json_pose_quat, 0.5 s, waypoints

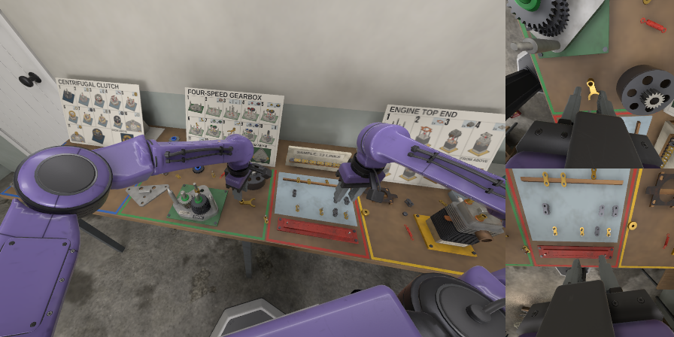R 354 -363 161, 0 0 -100, -21 -98 0, 34. L 499 -70 75, 0 1 -100, 77 -63 -1, 32. Base. Camera 126 -21 633, 64 -16 -75, -24 -97 0
{"right": {"position": [0.354, -0.363, 0.161], "rotation": [0.000, -0.994, 0.105, -0.001], "gripper": 0.034}, "left": {"position": [0.499, -0.070, 0.075], "rotation": [0.004, -0.903, -0.429, 0.001], "gripper": 0.032}, "base": [0.000, 0.000, 0.000]}

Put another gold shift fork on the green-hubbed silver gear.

{"right": {"position": [0.353, -0.367, 0.161], "rotation": [-0.003, -0.994, 0.106, 0.001]}, "left": {"position": [0.500, -0.072, 0.019], "rotation": [0.001, -0.903, -0.429, -0.001]}}
